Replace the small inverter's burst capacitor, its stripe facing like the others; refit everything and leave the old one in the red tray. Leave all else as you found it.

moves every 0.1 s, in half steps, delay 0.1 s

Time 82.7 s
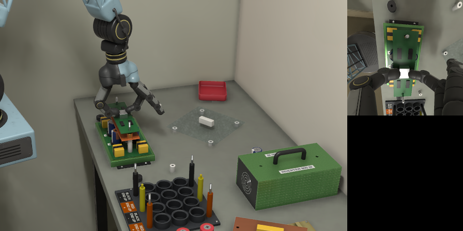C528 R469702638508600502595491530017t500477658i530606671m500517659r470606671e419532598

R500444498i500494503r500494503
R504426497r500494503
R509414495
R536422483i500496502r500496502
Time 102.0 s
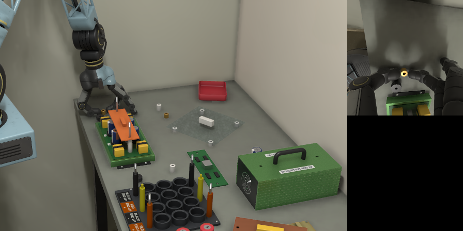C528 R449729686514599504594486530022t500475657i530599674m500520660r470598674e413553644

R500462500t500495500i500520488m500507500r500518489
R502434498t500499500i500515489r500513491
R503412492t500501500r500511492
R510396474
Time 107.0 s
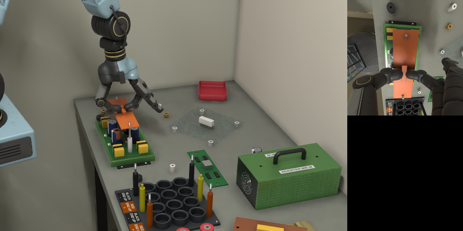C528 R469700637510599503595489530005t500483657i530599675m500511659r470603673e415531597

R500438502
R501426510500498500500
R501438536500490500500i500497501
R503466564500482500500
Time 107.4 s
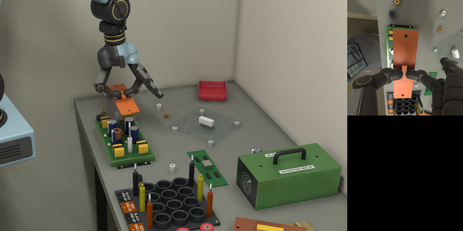C528 R469686640511599504594489532005t500483657i530596676m500511659r470603673e406527590

R505506590498476500500
R505532602498474500500
R503548605500472500500
R506554606502472500500
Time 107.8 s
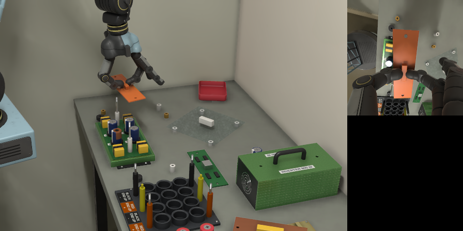C528 R470691659510599504587490548005t500483657i530594676m500511659r470603673e414532601

R505556604502472500500
R505560602502474500500
R504564598502474500500
R504568594502474500500
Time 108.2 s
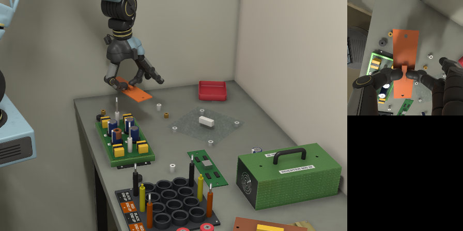C528 R471703680508599506577490563005t500483657i530594676m500511659r470603673e425541617

R505576586502476500500
R505584576502480500500
R503586550502488500500
R502580524502494500500
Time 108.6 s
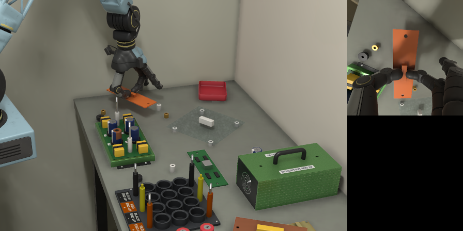C528 R472719695507600507568490573005t500483657i530594676m500511659r470603673e434554632

R501564506
R502544498
R502522498
R500508498
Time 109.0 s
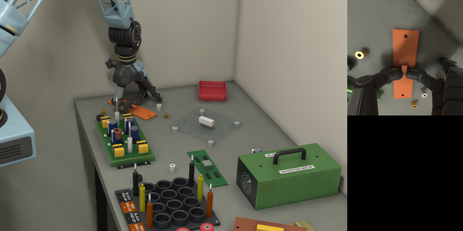C528 R472728696507599508567490574005t500483657i530595676m500511659r470603673e437560637

hold
hold
hold
R500502498t500508496m500487493r500502499e504500497
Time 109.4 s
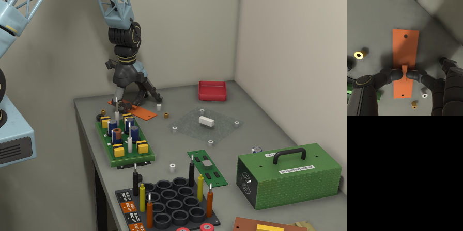C528 R472729696507599508567489574005t500483657i530595676m500512659r470603673e437560637

R500500498t500499500m500499500r500501500e503500495
R500500498m500499500e502498498
Rt500499500m500500499e500498500
Rt500499500m500500499r500499501
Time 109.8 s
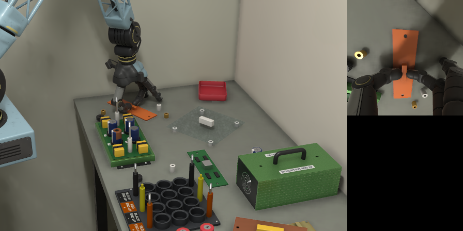C528 R472728696507599508567489574009t500481657i530595676m500513660r470603673e438560637

R500500498i500502499m500501500r500500501
R500498500t500495500i500506497m500506500r500503498
R500494500t500491500i500517491m500511500r500510493
R500482500t500491500i500517490m500511500r500514491
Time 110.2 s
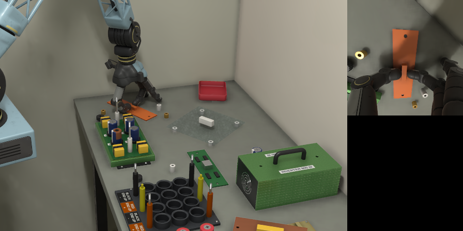C528 R472728695507599508567489574014t500479657i530598674m500516660r470601674e438560637

R500470498t500496500i500516490m500506500r500519486
R500456500t500500501i500514490r500513490
R500450500i500511492r500510491
R500464500i500508494m500499500r500506495
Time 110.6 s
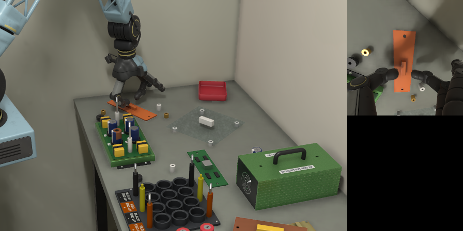C528 R472720695507599508567489574028t500473658i530621660m500524660r470620661e435555632

Rt500501500
R500500500r500502498
Ri500501499
Ri500502498
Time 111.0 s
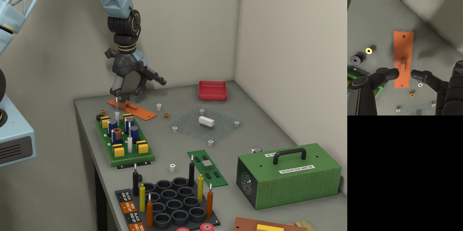C528 R472719695507599508567489574026t500474658i530623659m500523660r470624658e435554631

Rt500498503m500503503
Rt500485513m500517513
Rt500461521m500541520
Rt500445517m500552516
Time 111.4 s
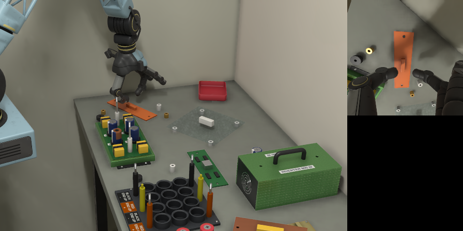C528 R472718695507599508567489574057t500460671i530623659m500541673r470624657e435554631

Rt500451507m500545506
Rt500467498m500530498
Rt500483496
hold
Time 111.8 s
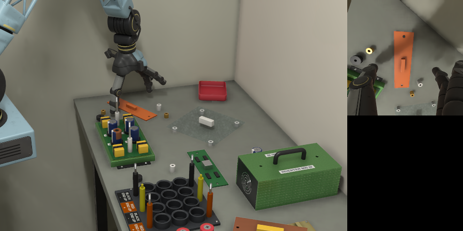C528 R472719695507599508567489574151t500412678i530623659m500587679r470624657e435554631

hold
R500484498t500503499i500502498m500497499
R499466494500504500500t500507500m500493500
R499440478500512500500t500509499m500490500
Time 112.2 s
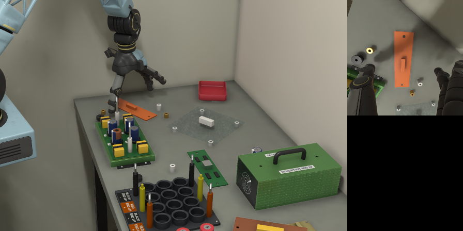C528 R472716695507599508568490573151t500412677i530622659m500586678r470624657e434552630

R496424458498522500500t500510499m500490500
R493424440498530502500t500509499m500490499
R492434432498536502500t500508500m500490500
R492448428497538505500t500507500m500490500
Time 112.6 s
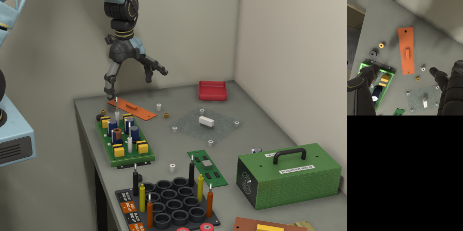C528 R471703686508600506578490562130t500422676i530622660m500574678r470624657e427544622

R491454426497538505500t500507500m500489500
R491460426497538505500t500507500m500488500
R493464426496538503500t500507500m500488500
R493468428497538505500t500508499m500489500
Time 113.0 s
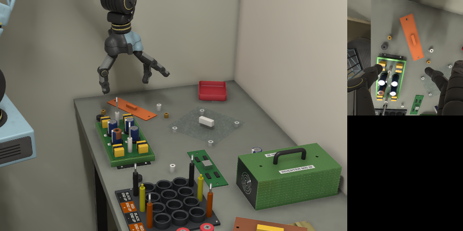C528 R469694672507600503592493539109t500429676i530622660m500561678r470624657e419536611

R493468428499538504500t500508499m500489500
R493468426499538504500t500509500m500489500
R491470426499538504500t500509500m500488500
R492472428499538504500t500510500m500488500
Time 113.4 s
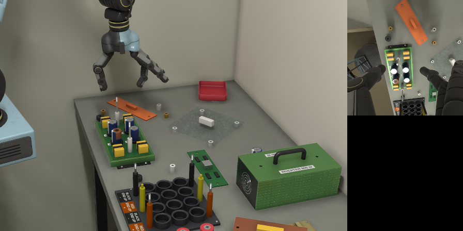C528 R467687655504600501599496510084t500439676i530622660m500546678r470624657e410530600

R493476428499538504500t500510500m500495500
R491480426499538504500t500509500m500495500
R492488428498538502500t500509500m500496500
R492498428498536502500t500510500
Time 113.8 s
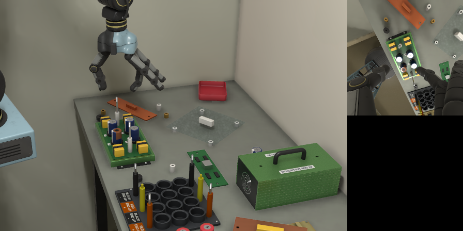C528 R466682641502600500599498483066t500450676i530622660m500539678r470624657e404527591

R494512430499536504500t500512500m500498500
R496544442501530504500t500506499i500502498m500490498r500498502
R498576456500522502500t500501500i500503497m500499500r500501500
R497592476498512500500t500501500m500501500
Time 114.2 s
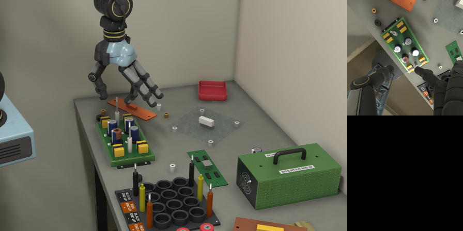C528 R464688630500600501593500464051t500459676i530621660m500533677r470624657e404526589

R499586492t500503500i500505496
R500566498
R500546500i500503497
R500524500
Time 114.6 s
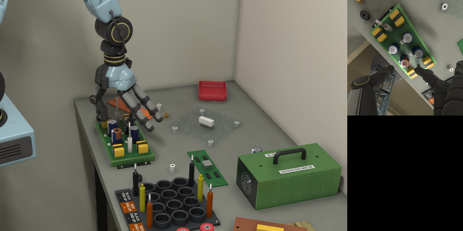C528 R464704628500600499592500461052t500460676i530625657m500536678r470623658e416531599

hold
hold
hold
hold
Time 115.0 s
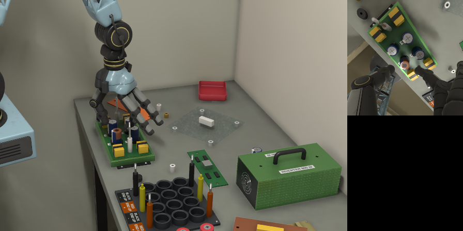C528 R464706628500600500592500461052t500461676i530625657m500536678r470623658e419533601

R500512500t500501500m500499500
R500524502t500505500m500495500
R500534502t500508500m500492500
R502532502t500511500m500489500
R500526500t500512500m500489500
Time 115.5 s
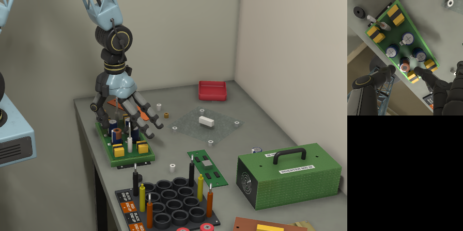C528 R464711628500600499592500461041t500466676i530625657m500530678r470623658e424536604

R500518500t500512500m500489500
R500510500t500502500m500499500
Rt500507497i500497503m500488495r500499500
Rt500519492i500493506m500470486r500497503
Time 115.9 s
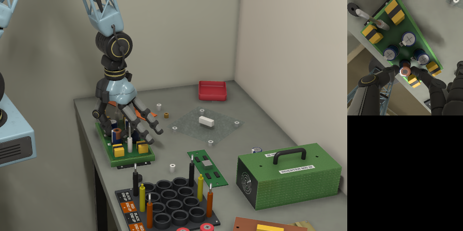C528 R464714628500600500592500461027t500473676i530625657m500523678r470623659e426537606

Rt500530485i500493506m500456474r500494505
Rt500530486i500492506r500493505
Rt500531486i500492506m500456475r500492506
Ri500492506r500492506
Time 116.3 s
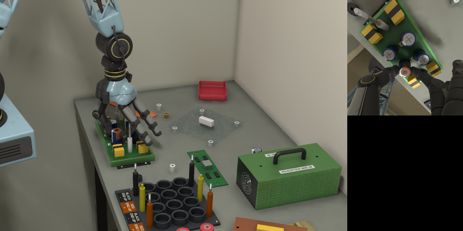C528 R464714628500600500592500461023t500475675i530617664m500521677r470615665e426537606

Ri500492505r500492505
Ri500492505r500494504
Ri500492505r500497502
R500494500i500492505r500496502
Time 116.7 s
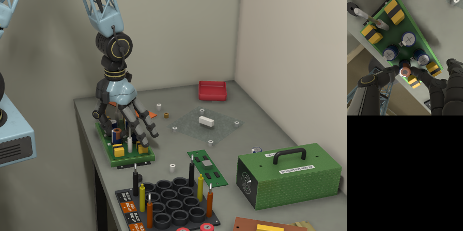C528 R464714628500600500592500461023t500475675i530607670m500521677r470606671e426537606

R500490500i500492504r500497501
R500486500
R500482498m500455475r500496502
R500480498i500496501r500494503
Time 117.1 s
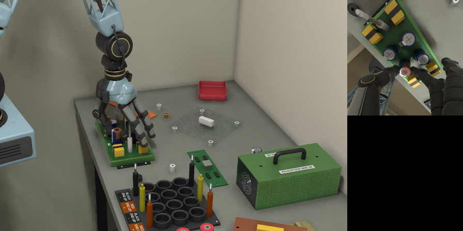C528 R464713628500600500592500461023t500475675i530598675m500521677r470603672e425536605

R500480500
R500488500
R500496500r500497501
hold
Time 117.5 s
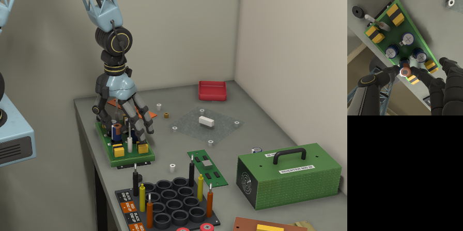C528 R464710628500600500592500461023t500475675i530594676m500521677r470598675e422535604

hold
R500484500
R500464500
R500432500
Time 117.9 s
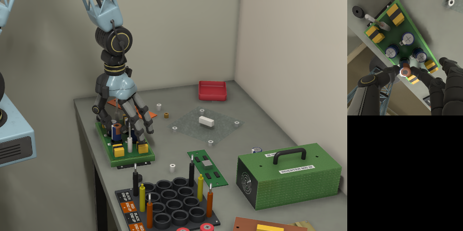C528 R464709628500600500592500461023t500475675i530594676m500521677r470595676e422535603

R500410502
R510400513502496500500
R522406527502490500500
R545434556502480500500
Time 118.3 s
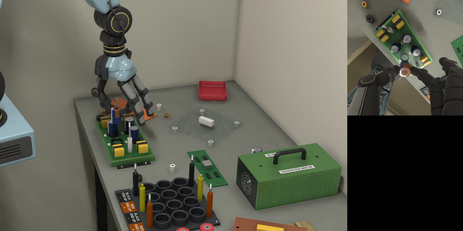C528 R465691630501600501593499462023t500475675i530594676m500521677r470595676e406527591

R564466580504472499500
R576494594506468499500
R578508594506466499500
R576514592506466499500
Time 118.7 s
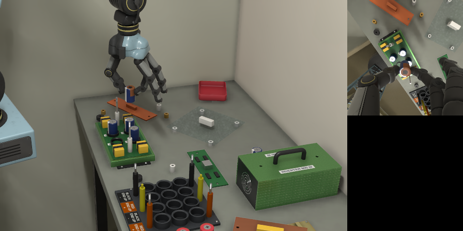C528 R476684643501600503597500478023t500475675i530594676m500521677r470595676e411529595

R576516594506466499500e579540543
R579516596508468499500e579542539
R578516594508468499500
R576516594508468501500
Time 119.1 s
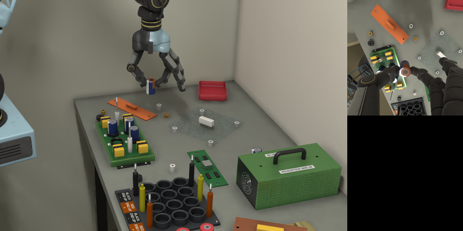C528 R493687664500600507600500503023t500475675i530594676m500521677r470595676e430539607

R576516594508466501500
R578516594508466501500
R578516594508466501500
R579518596508468501500
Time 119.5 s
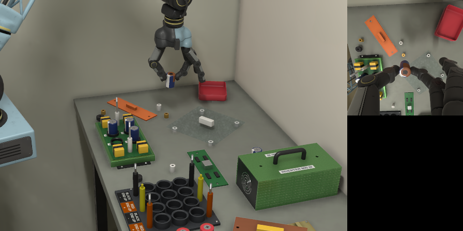C528 R506690680497599510597501524023t500475675i530594676m500521677r470595676e441547613

R578518594508468501500
R576518592508468501500
R574522594508468501500
R576530592506468501500
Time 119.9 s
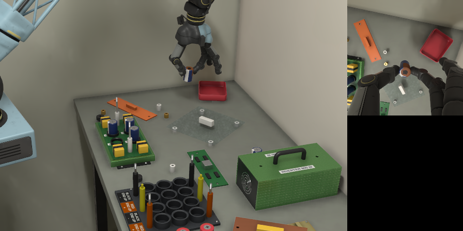C528 R524694701492599514588501548023t500475675i530594676m500521677r470595676e460567623

R574538588506470501500e555612561
R561548574507474503500e543610558
R545554560506480501500e535598547
R527552534504488499500
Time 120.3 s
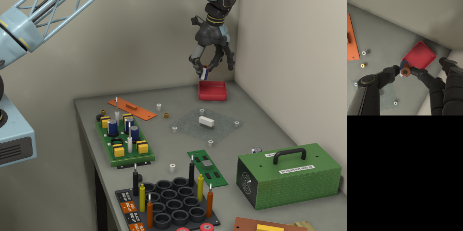C528 R537702717486598515577501564022t500475675i530594676m500521677r470595676e470590634

R513542516
R501522504
R500506500
hold
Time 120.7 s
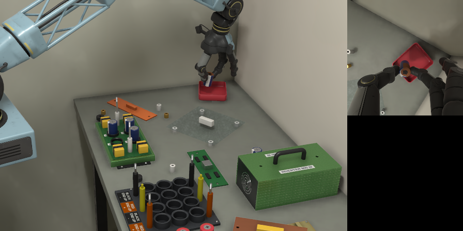C528 R539709720486598515574500567022t500475675i530594676m500521677r470595676e472595636

hold
hold
R500510500
R500522500
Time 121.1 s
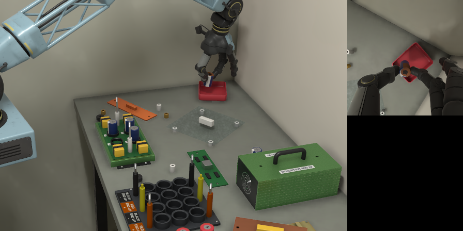C528 R540709720487598516574500567022t500475675i530594676m500521677r470595676e472595636

R500536500
R500542500
R500538500
R500528500
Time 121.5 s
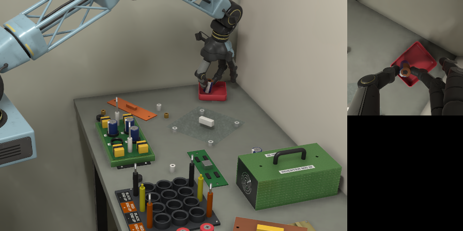C528 R540717720486598515574500567022t500475675i530594676m500521677r470595676e473599637

R500514498
hold
hold
R500502500
hold
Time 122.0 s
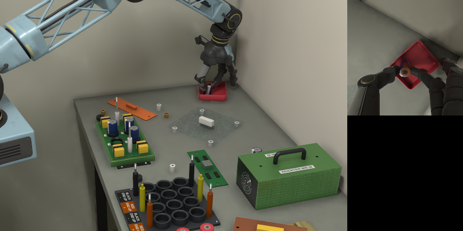C528 R540718720486598516574500567022t500475675i530594676m500521677r470595676e473600637

Rt500516494m500475490
R500500500t500501500m500499500
Rt500499500m500500501
R500500500m500500499
Rt500499499m500499499
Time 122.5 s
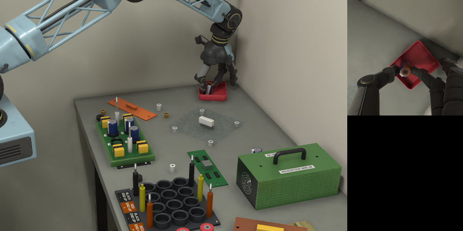C528 R540718720486598516574500567027t500473675i530594676m500524678r470595676e473600637

Rt500499500i500502499m500500499r500502499
R500498500t500495500i500504498m500505500r500504498
R500496500t500490500i500514493m500511500r500515492
R500486500t500487501i500522488m500514501r500517490
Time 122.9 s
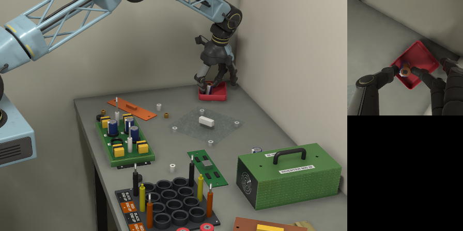C528 R540718720486598515574500567032t500471675i530597675m500526677r470598675e473600637

R498472498t500492501i500520488m500509501r500516490
R498448498i500515489r500514490
R500422498i500509493r500511492
R504410487500494500500i500506495r500508493
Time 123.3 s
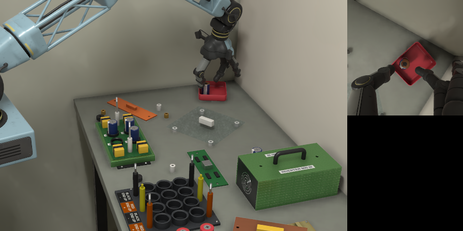C528 R539709720487598516574499567052t500461676i530621660m500537678r470620661e472594636

R511418464498482500500
R518442443498472498500i500501499r500502498
R522468430498466498500i500501499
R520488426495462497500r500501499
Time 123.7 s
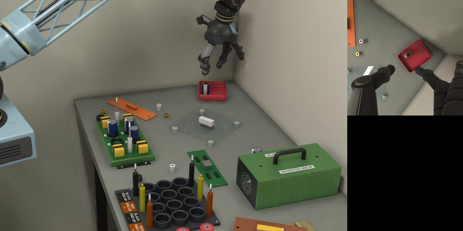C528 R542696710486598512562499578052t500461676i530624658m500537678r470624657e471587629

R521500426495462497500
R521506426497462496500
R521508424497464496500
R521510422497464496500
